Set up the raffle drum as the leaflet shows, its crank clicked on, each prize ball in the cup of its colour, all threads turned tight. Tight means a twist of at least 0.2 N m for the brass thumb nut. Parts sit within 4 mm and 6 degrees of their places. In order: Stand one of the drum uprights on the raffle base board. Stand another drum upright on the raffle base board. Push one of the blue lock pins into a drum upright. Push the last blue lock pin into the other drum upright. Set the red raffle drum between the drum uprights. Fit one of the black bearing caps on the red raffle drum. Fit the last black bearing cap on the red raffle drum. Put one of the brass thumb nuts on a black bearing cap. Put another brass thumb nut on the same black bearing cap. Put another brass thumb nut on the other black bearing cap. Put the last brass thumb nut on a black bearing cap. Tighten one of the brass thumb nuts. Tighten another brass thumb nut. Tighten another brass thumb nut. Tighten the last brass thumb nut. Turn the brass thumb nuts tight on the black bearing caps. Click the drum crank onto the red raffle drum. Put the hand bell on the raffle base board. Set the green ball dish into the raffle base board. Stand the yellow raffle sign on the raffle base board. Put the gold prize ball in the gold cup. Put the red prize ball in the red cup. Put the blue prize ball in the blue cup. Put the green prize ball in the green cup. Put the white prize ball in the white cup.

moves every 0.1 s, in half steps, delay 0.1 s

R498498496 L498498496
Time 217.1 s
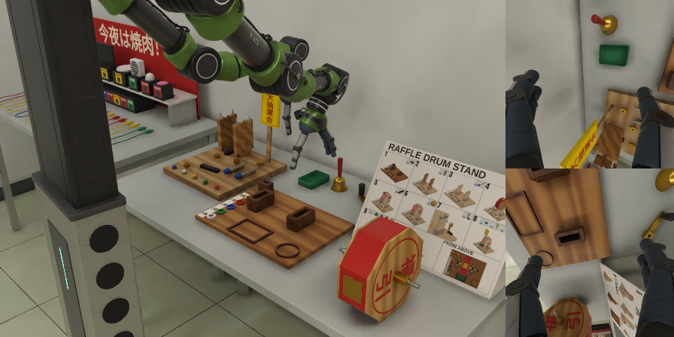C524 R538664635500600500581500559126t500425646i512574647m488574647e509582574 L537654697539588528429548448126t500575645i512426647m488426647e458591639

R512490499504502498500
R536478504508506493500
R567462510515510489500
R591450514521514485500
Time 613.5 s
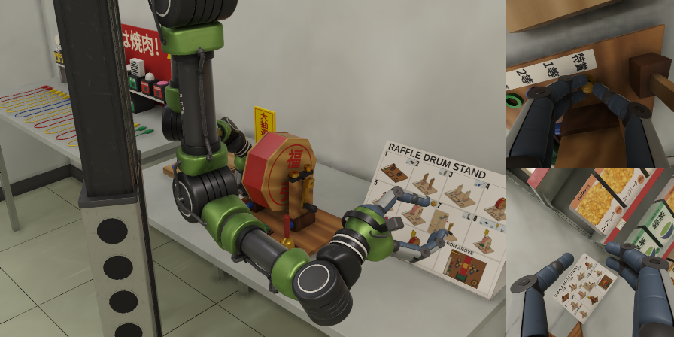C524 R568613456592504538524571434042t500470645i512529647m488529647e472616494 L491708667505600496591497540007t500512646i512489646m488488647e453615587

L492452503t500504500i500494501m500495500
L461440521502502502500t500505500m500495500
L426446539504502504500t500504500
L401462555504502506500t500503500i500498500
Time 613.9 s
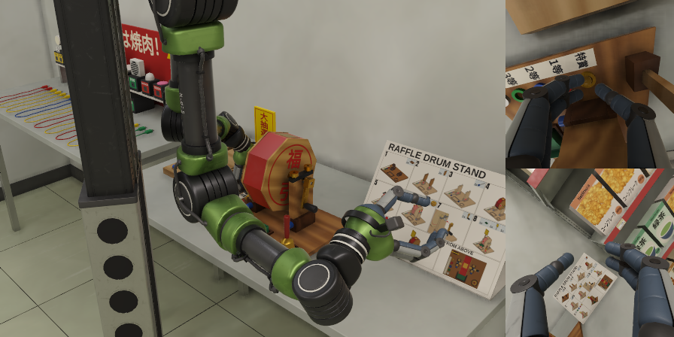C524 R568613456592504538524571434042t500470645i512529647m488529647e472616494 L489702668505600496592497540016t500516645i512484646m488484646e453615585

L394478561505500508500
L400492559504500506500
L413502550504500506500
L432506539
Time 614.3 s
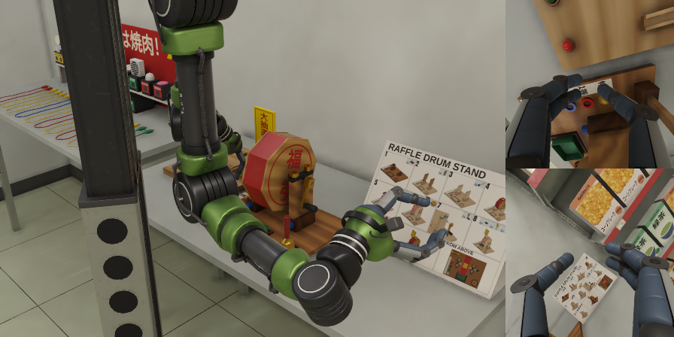C524 R568613456592504538524571434042t500470645i512529647m488529647e472616494 L473697677502600499592499539020t500519645i512482646m488482646e458615589

L450508527
L469506516500498502500
hold
hold
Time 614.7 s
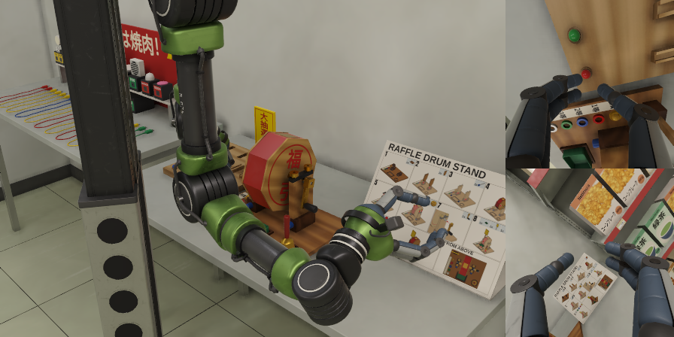C524 R567612456592504538524571434042t500470645i512529647m488529647e472616494 L463698682500600500592500540020t500519645i512482646m488482646e458616594

hold
hold
hold
L498514500
L496528500
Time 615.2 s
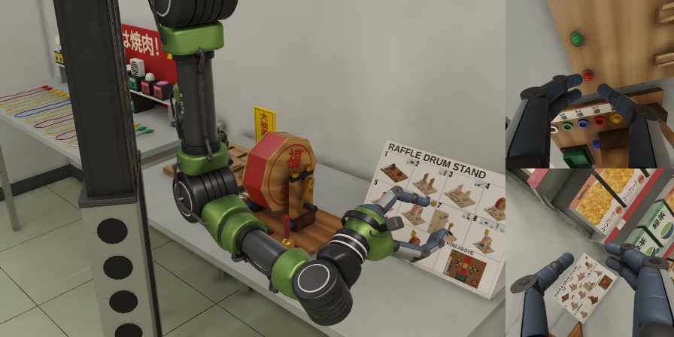C524 R568613456592504538524571434042t500470645i512529647m488529647e472616494 L463698683500600500592500540020t500519645i512482646m488482646e458616594

L496540500
L496542500
L498538502
L498530502
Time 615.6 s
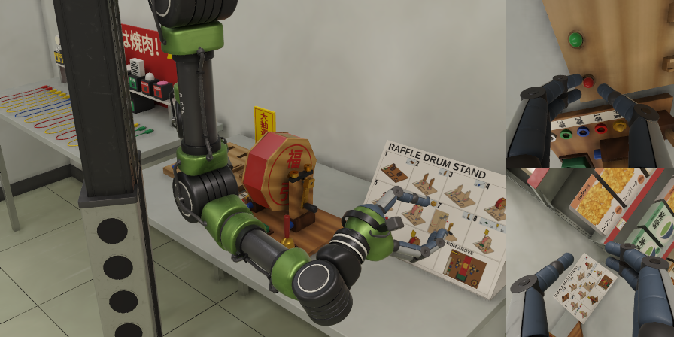C524 R568613456592504538524571434042t500470645i512529647m488529647e472616494 L462705683500600500592500540020t500519645i512482646m488482646e458616596

L498518500
hold
hold
hold
Lt500496500i500504500m500505500
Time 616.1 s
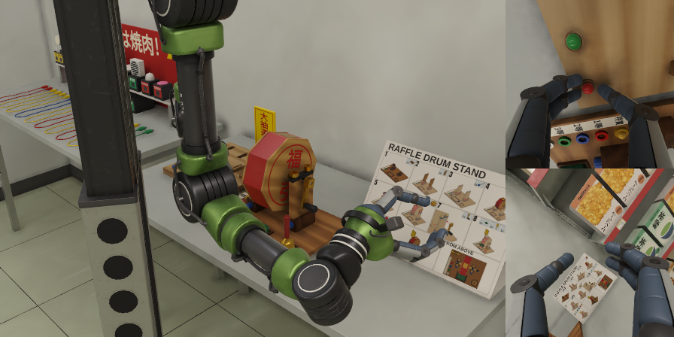C524 R568613456592504538524571434042t500470645i512529647m488529647e472616494 L462708683500600500592500540020t500519645i512482646m488482646e458616598

hold
Lt500496500i500504500
Lt500496500i500504500m500505500
Lt500496500i500504500m500505500
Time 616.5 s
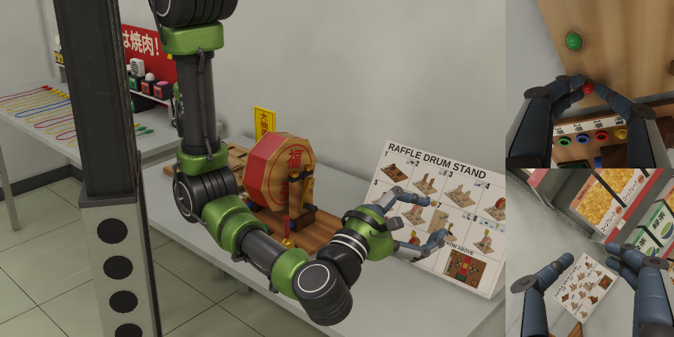C524 R568613456592504538524571434042t500470645i512529647m488529647e472616494 L462708683500600500592500540013t500516645i512486646m488486646e458616598

Lt500496500i500504500m500499500
Lt500501500i500505500m500499500
Lt500501500i500505500
Lt500497499i500502499m500503499
